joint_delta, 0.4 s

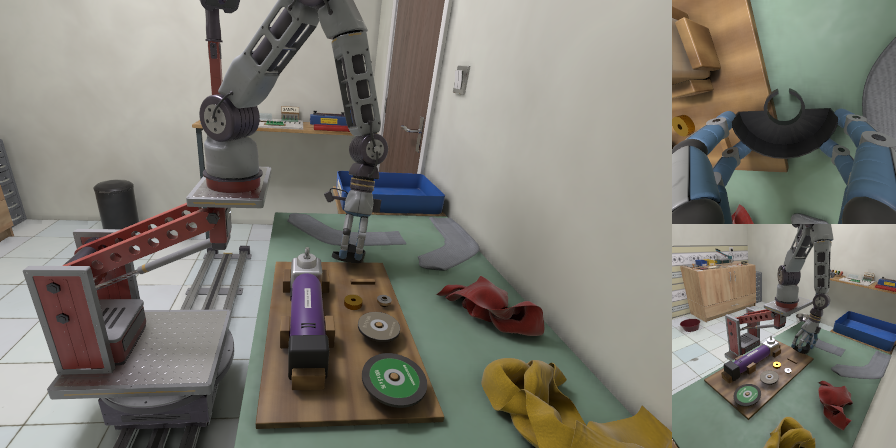R joints 32 36 127 -48 22 -65, 608 -287 40, -11 -25 -96, 18 95 -27, 108, tips 19 -61 147, 18 63 147, -18 49 147, -18 -46 147. Torso joints 428. Camera 464 -1089 469, 11 91 -41, 99 -9 6

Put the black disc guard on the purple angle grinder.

R501444502583539408485t500519501i500471502m500473498r500523497
